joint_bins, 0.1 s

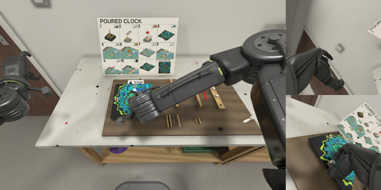R joints 101 17 -114 125 47 -70 102, 406 38 47, 0 0 -100, 94 35 0, 4, tips 15 27 90, 15 48 92, 5 38 53, -8 36 47, -18 35 43. L joints 112 95 -123 135 -15 -62 99, 506 406 216, 77 27 -57, -54 -20 -82, 45, tips 13 0 102, 13 -79 103, 5 -37 62, -8 -34 55, -18 -33 51. Torso joints 682. Base. Head 0 50. Camera 130 2 498, 64 0 -77, 0 -100 0

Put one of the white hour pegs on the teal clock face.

127 128 127 128 127 128 128 2 128 128 128 128 128 128 128 128 128 128 128 128 128 128 128 128 128 128 128 128 128 128 142 128 128 128 128 128 128 128 128 128 128 128 128 128 128 128 128 128 128 128 128 128
